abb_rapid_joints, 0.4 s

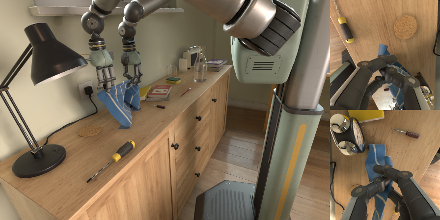R joints 121 7 -126 86 -60 33 -16, 578 -43 397, 1 0 -100, -100 -6 -1, 0, tips 0 3 141, 23 -13 140, 0 16 150, -23 -11 141. L joints 124 14 -131 79 -65 38 -64, 617 141 432, -1 0 -100, 81 -58 -1, 0, tips 0 -3 140, 23 13 140, 0 -16 149, -23 8 141. Torso joints 692. Base. Camera 192 799 667, 24 -87 -43, -97 -24 -6
T_ROB_R: MoveAbsJ [121.3,6.9,-126.1,85.5,-60.0,32.8,-15.9], vmax, fine, tool0;
T_ROB_R: g_MoveTo 0.0;
T_ROB_R: Set_thumb [0.0,3.1,141.0];
T_ROB_R: Set_index [23.0,-12.6,140.1];
T_ROB_R: Set_middle [0.0,16.4,149.8];
T_ROB_R: Set_ring [-23.0,-11.2,140.9];
T_ROB_L: MoveAbsJ [123.9,13.7,-131.1,79.3,-65.1,38.1,-63.8], vmax, fine, tool0;
T_ROB_L: g_MoveTo 0.0;
T_ROB_L: Set_thumb [0.0,-2.9,140.0];
T_ROB_L: Set_index [23.0,12.5,140.1];
T_ROB_L: Set_middle [0.0,-15.5,149.4];
T_ROB_L: Set_ring [-23.0,8.5,140.6];
Set_torso [692.1];
Set_base [0.0,0.0,0.0];

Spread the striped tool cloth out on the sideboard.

T_ROB_R: MoveAbsJ [118.5,6.6,-125.7,89.7,-57.5,27.9,-11.0], vmax, fine, tool0;
T_ROB_R: g_MoveTo 0.1;
T_ROB_R: Set_thumb [0.0,19.2,129.9];
T_ROB_R: Set_index [23.0,-12.6,139.5];
T_ROB_R: Set_middle [0.0,-8.5,139.9];
T_ROB_R: Set_ring [-23.0,-12.6,139.7];
T_ROB_L: MoveAbsJ [120.7,20.5,-127.4,88.6,-65.6,29.4,-61.4], vmax, fine, tool0;
T_ROB_L: g_MoveTo 0.5;
T_ROB_L: Set_thumb [0.0,-16.9,130.1];
T_ROB_L: Set_index [23.0,13.4,139.6];
T_ROB_L: Set_middle [0.0,8.1,139.9];
T_ROB_L: Set_ring [-23.0,8.4,140.1];
